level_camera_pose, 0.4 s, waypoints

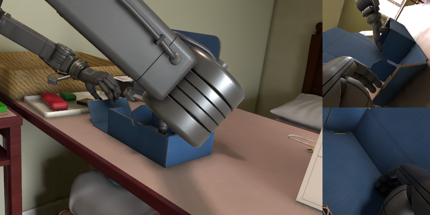R 48 310 779, 1 100 1, 48 -1 87, 66, tips 12 0 104, 18 78 105, 3 78 105, -11 79 102, -23 80 90. L -134 273 983, 55 83 2, -68 44 59, 30, tips 13 -17 105, 18 -60 106, 3 -60 105, -11 -61 102, -23 -65 92. Base. Camera 1124, 3 27 96, 100 -10 0
R512577445501600501548499587066t500500500i500500500m500500500r500500500l500500500 L466568496555583502432544559030t500500500i500500500m500500500r500500500l500500500 B500500500

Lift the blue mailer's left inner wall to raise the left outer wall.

R512579445500600500549500587067t503501501m500506501 L468571494555583502432544559014t500493500i500510500m500509500r500508500l500505500
